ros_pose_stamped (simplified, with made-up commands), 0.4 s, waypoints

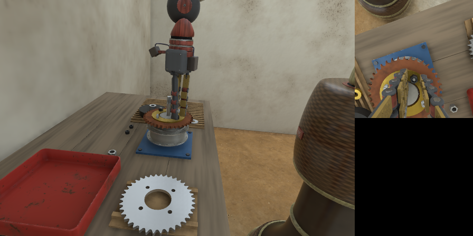R 611 198 131, 0 0 -100, 10 99 0, 22. Camera 465 744 356, 23 -89 -40, -96 -28 6
pose: {position: {x: 0.6111, y: 0.1981, z: 0.1311}, orientation: {x: -0.050, y: -0.999, z: -0.001, w: 0.001}}
gripper: {position: 0.0223}

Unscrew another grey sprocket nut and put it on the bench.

pose: {position: {x: 0.6110, y: 0.1980, z: 0.1307}, orientation: {x: -0.488, y: -0.873, z: -0.001, w: 0.001}}
